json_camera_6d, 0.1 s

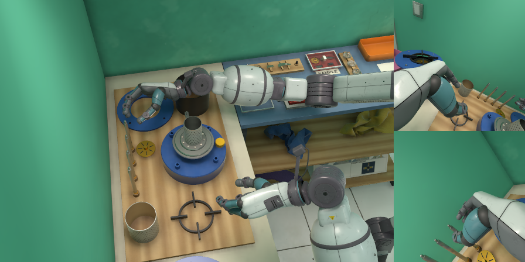R -209 -55 1374, -54 80 -26, -83 -45 34, 37, tips 21 29 153, 30 87 155, 6 87 154. L 91 160 1084, -52 -6 85, 73 -56 40, 31, tips 21 -23 153, 22 -94 155, 9 -55 93. Base. Camera 2049, -1 -59 -81
{"right": {"position": [-0.209, -0.055, 1.374], "rotation": [-0.150, -0.401, -0.904, -0.827, -0.451, 0.337], "gripper": 0.037, "thumb": [0.021, 0.029, 0.153], "index": [0.030, 0.087, 0.155], "middle": [0.006, 0.087, 0.154]}, "left": {"position": [0.091, 0.160, 1.084], "rotation": [-0.450, -0.827, -0.337, 0.725, -0.559, 0.403], "gripper": 0.031, "thumb": [0.021, -0.023, 0.153], "index": [0.022, -0.094, 0.155], "middle": [0.009, -0.055, 0.093]}, "base": [0.000, 0.000, 0.000]}

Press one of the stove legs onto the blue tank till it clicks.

{"right": {"position": [-0.216, -0.046, 1.371], "rotation": [-0.151, -0.401, -0.904, -0.826, -0.451, 0.338], "gripper": 0.030, "thumb": [0.021, 0.035, 0.153], "index": [0.030, 0.082, 0.155], "middle": [0.006, 0.083, 0.154]}, "left": {"position": [0.091, 0.161, 1.084], "rotation": [-0.450, -0.827, -0.337, 0.725, -0.559, 0.403], "gripper": 0.031, "thumb": [0.021, -0.022, 0.153], "index": [0.022, -0.094, 0.155], "middle": [0.009, -0.055, 0.093]}, "base": [0.000, 0.000, 0.000]}
